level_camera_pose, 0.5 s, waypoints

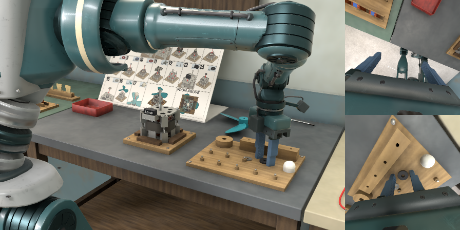R 239 412 898, 0 100 -1, 38 0 -93, 38. L -416 190 1143, 0 100 0, 93 0 -35, 110. Base. Camera 435, 0 32 95, 100 -1 0
R560603474500600499538500407038 L396547536500600500593500465110 B500500500

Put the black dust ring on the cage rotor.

R560603474500600499538499407023
